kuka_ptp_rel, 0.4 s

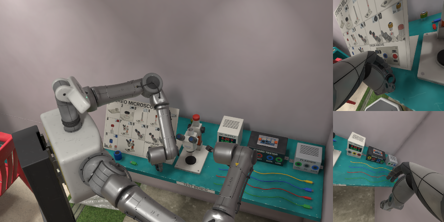R joints 41 82 -26 109 -104 69 -154, 584 -360 289, -1 1 -100, 99 17 -1, 69, tips 12 8 134, 26 94 136, 7 94 135, -11 44 71. L joints 89 17 -114 103 -101 88 14, 427 77 21, 12 -1 -99, -10 -99 0, 32, tips 14 -25 134, 26 -71 136, 6 -74 135, -11 -43 71. Torso joints 739. Base. Camera -55 -1056 1362, 34 70 -62, 87 -48 -7

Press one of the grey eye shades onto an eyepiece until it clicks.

R: GRIP(69.4)
L: PTP_REL {A1 0.93, A2 0.64, A3 0.59, A4 1.07, A5 0.71, A6 0.45, A7 0.03}
L: GRIP(14.6)
L: SET_thumb({thumb_x 0.2, thumb_y -6.5, thumb_z -2.0})
L: SET_index({index_x -0.7, index_y 4.5, index_z -1.2})
L: SET_middle({middle_x -0.1, middle_y 3.9, middle_z -1.3})
L: SET_ring({ring_x 0.0, ring_y 0.0, ring_z -4.4})
